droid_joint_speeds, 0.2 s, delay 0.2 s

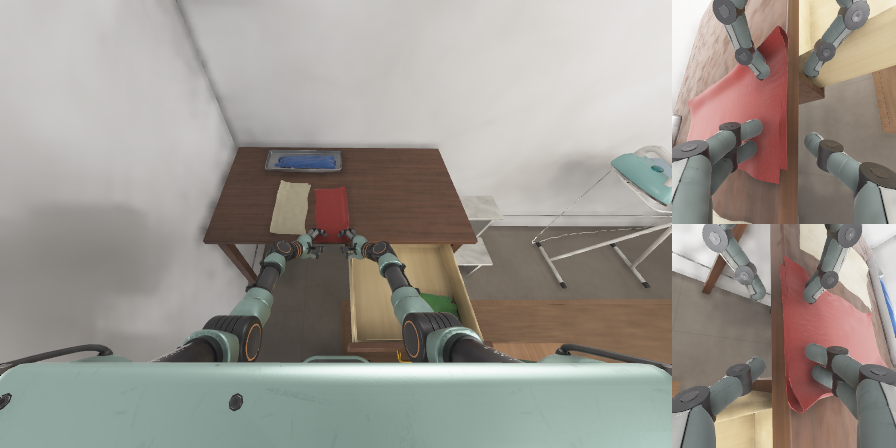R joints 17 -8 46 52 -34 -51, 596 -16 795, 57 55 -62, 73 1 68, 40, tips 0 -26 145, 12 28 146, -12 34 146. L joints 16 -5 50 52 -37 -49, 597 71 796, 57 -55 -61, -73 0 -68, 42, tips 0 28 145, 12 -28 146, -12 -33 147. Torso joints 845. Base. Head 0 55. Camera 126 25 1598, 57 -1 -82, 0 -100 2

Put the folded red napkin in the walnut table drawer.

[-0.07, -0.01, 0.06, 0.15, 0.07, -0.22, 0.81, 0.000, 0.026, -0.004, 0.000, -0.024, -0.001, 0.000, -0.019, -0.003, -0.09, 0.00, 0.08, 0.14, 0.05, -0.19, 0.78, 0.000, -0.010, 0.003, 0.000, 0.008, 0.000, 0.000, 0.008, 0.003, 0.000, 0.000, 0.000, 0.00, 0.00, 0.00]
